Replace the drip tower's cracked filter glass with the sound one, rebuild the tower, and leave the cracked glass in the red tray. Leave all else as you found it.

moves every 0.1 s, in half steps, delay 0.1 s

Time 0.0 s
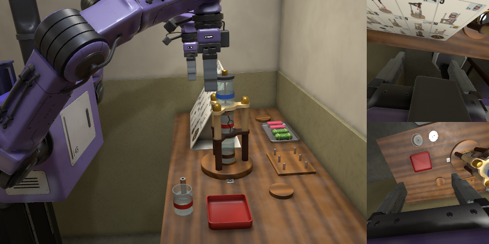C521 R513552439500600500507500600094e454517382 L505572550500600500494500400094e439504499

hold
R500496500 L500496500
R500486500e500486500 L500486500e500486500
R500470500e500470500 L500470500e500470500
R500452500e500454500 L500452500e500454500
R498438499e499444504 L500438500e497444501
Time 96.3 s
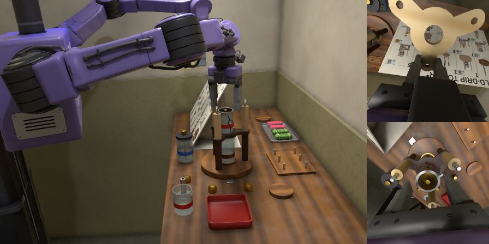C521 R528586492500600500585500448068e496521415 L515563560500600500503500600029e432501570

R498514499
hold
R500502500
hold
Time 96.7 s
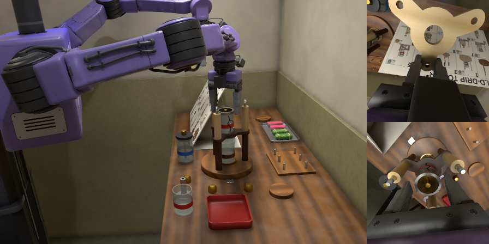C521 R528588492500600500585500448068e497523415 L515563560500600500503500600029e432501570

R500500500500500500479
hold
hold
hold
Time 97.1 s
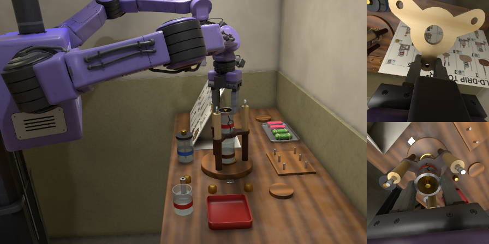C521 R528588492500600500585500448052e497523415 L515563560500600500503500600029e432501570

hold
R500500500500500500494
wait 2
R500484500
R500464500
R500432500
R502412491
R513430457500504500500
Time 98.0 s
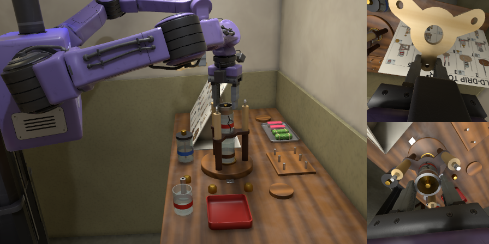C521 R528583492500600500585500448052e496521415 L515563560500600500503500600029e432501570

R527466420500510500500
R541520385500514500500
R546560369500516500500
R548586363499516502500
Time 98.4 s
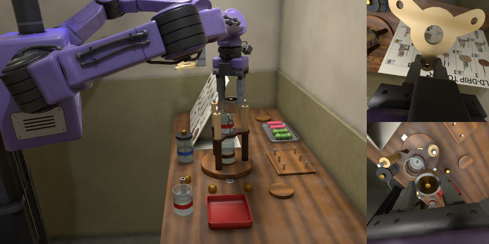C521 R532578480500600500582500443052e496517406 L515563560500600500503500600029e432501570

R545596363499514502500
R545600363500514500500
R545600363500516500500
R546600361500516500500
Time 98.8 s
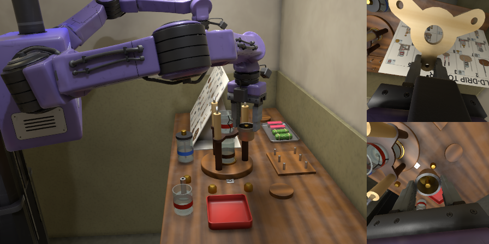C521 R540593459500600500578500437052e496523390 L515563560500600500503500600029e432501570

R546600361500516500500
R546602361498516499500
R544602370498514499500
R534604393498512499500
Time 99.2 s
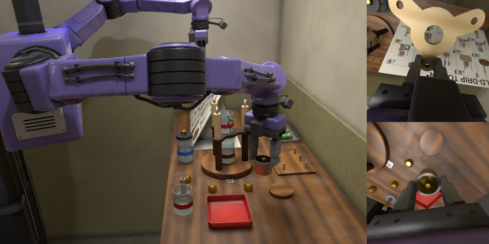C521 R547609438500600500572500431052e494530378 L515563560500600500503500600029e432501570

R525602421
R515588454
R508568476
R503550492
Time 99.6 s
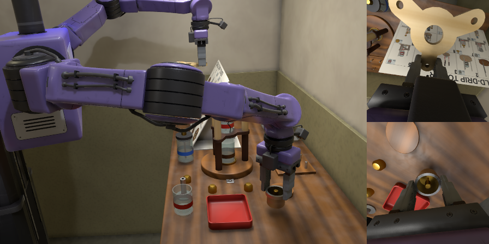C521 R551624425500600500569500428052e492537374 L515563560500600500503500600029e432501570

R500536497
R499524502
hold
R500504500
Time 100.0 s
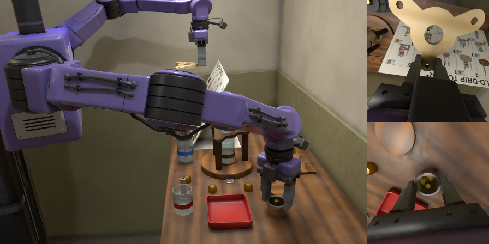C521 R551630425500600500569500428052e493540375 L515563560500600500503500600029e432501570

hold
hold
R500502500500502500516
hold
hold
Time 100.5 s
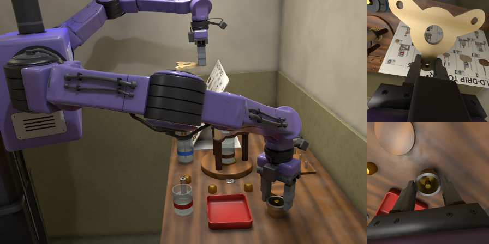C521 R551630425500600500569500428060e493541375 L515563560500600500503500600029e432501570

R500500500500500500500
R498490499
R498472499
R496446512500498500500
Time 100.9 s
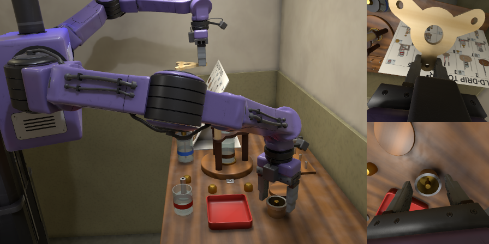C521 R551630425500600500569500427068e493541375 L515563560500600500503500600029e432501570

R489418534500496500500
R477396566500492500500e502458504
R467380596500488500500
R459370615500486500500
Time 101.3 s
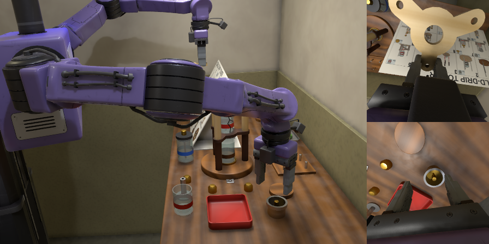C521 R549618431500600500570500429068e493536375 L515563560500600500503500600029e432501570

R457366625500484500500
R454364629500484500500
R452366632499484502500
R450376638499484502500
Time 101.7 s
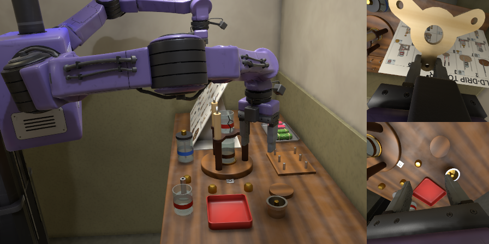C521 R543597450501600500576500435068e495527381 L515563560500600500503500600029e432501570

R447392648499482502500
R443414656500482500500
R443440660502484501500
R448462644502486501500
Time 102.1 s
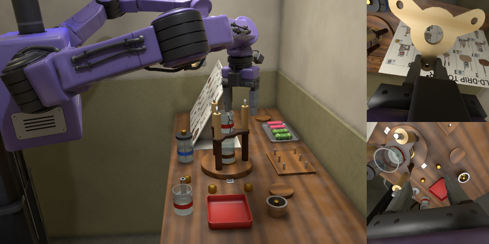C521 R535580473500600499582499442068e496519396 L515563560500600500503500600029e432501570

R458482617502490501500
R471494581500492500500
R483498545
hold
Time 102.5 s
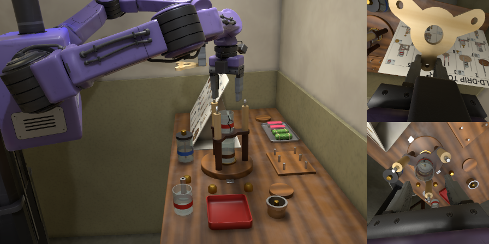C521 R529577491500600499585500447068e496517413 L515563560500600500503500600029e432501570

hold
hold
hold
R500516500
R501534498
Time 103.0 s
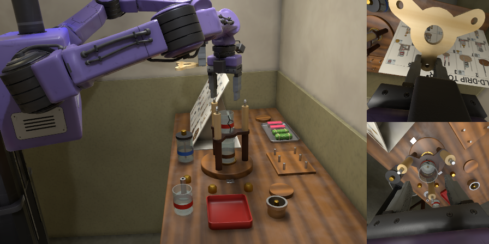C521 R528577492500600499585500448068e495517415 L515563560500600500503500600029e432501570

R501560498
R501576498
R498578499
R498570499 L500500500
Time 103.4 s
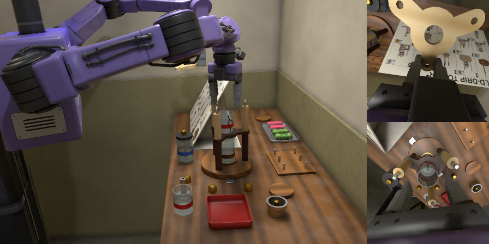C521 R528584492500600499585500448068e496521415 L515563560500600500503500600029e432501570

R498556499
R500542500
R500526500
hold
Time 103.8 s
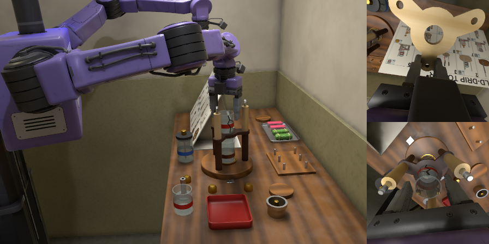C521 R528594492500600499585500448068e497525415 L515563560500600500503500600029e432501570

hold
hold
R500500500501500498479
hold
